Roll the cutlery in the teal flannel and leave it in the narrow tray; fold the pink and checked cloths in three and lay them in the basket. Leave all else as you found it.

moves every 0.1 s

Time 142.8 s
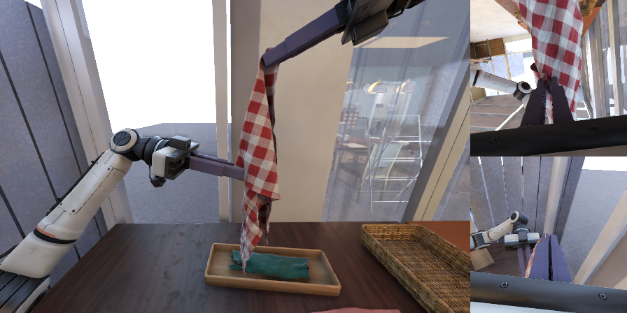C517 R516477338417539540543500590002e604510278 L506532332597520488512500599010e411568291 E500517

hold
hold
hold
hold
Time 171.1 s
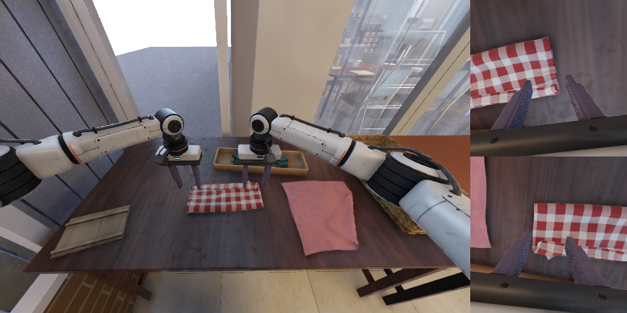C539 R520616349498600500400498500060e578553300 L459616349503600500400503500061e405545294 E500540

hold
hold
hold
hold
R500501501501496500500 L501501501501504500500
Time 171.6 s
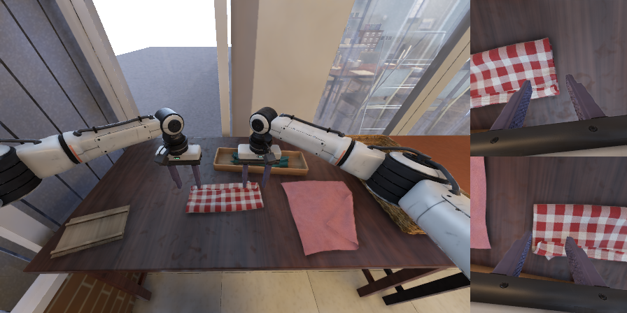C539 R520616349498600500400498500060e578553300 L459616348502600500400502500061e405545294 E500540

R499501501502491499482 L502502501501509501481
R499502500502483498500 L502503500502516502500
R499503500503476497473 L503503501503522503472
R499504501504471496500 L504504501504528504500
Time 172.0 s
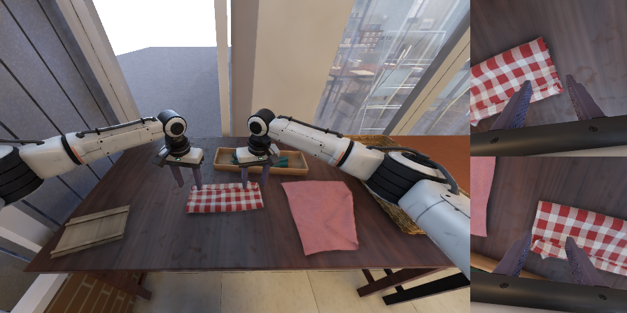C539 R519617349500600503403501476059e578553300 L460617349500600503402499522051e406545295 E500540

R499504502505468495464e501494501 L505504501504531505473
R498505502505466495500 L505505501504532505500e503496502
R498504501504466496491 L505504502505532504491
R499504501504466496500 L505504502505533504500
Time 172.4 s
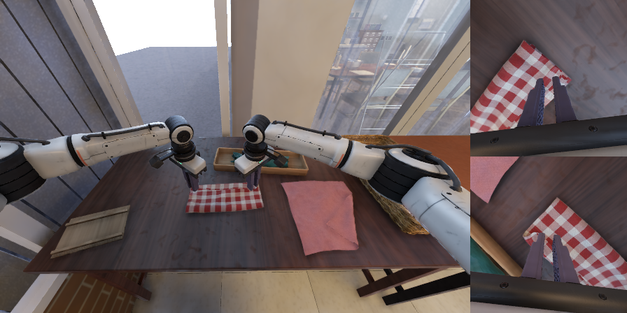C539 R519619349504599510422509438015e578551300 L462619349496599509420491560016e407544295 E500540

R499505501505466496494 L505505501505533505493
R498505501505466495500 L505505501504532505500
R499505501505466495500 L505505502504532504500
R498506501504468496500 L504506502504530504500
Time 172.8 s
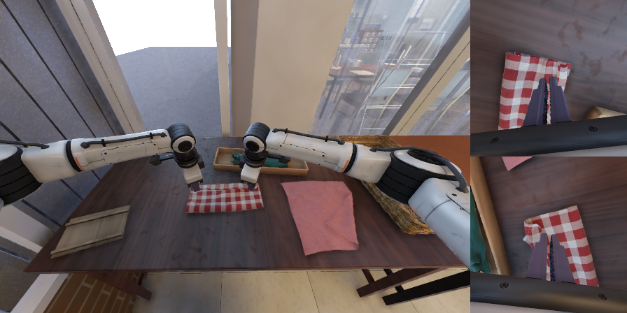C539 R518621350503598520470520407006e581551300 L465621350496598519464481591006e405545295 E500540

R499508501503472497500 L504508501504526504500e496499498
R499512501503480498500 L504512500503519503500e498500499
R499516501502487498504 L502515501502512501504
R500518501501493499504 L501518500500506500504
